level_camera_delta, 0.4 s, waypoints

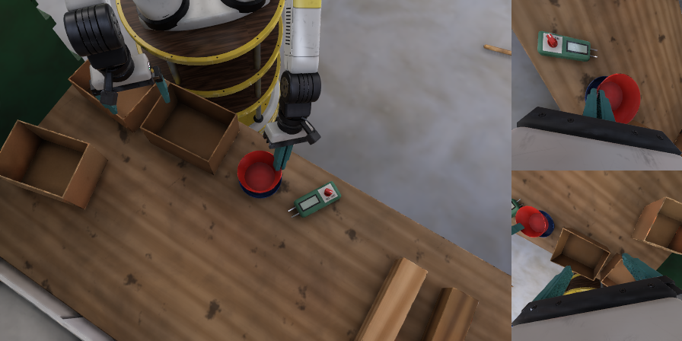R -278 840 426, 0 100 0, -97 0 -23, 110. L 45 1057 346, -15 90 -40, -91 -28 -30, 4. Camera 1161, -2 95 30, 100 2 0

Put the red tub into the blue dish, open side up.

R500500500500500500500 L503508504500500500497
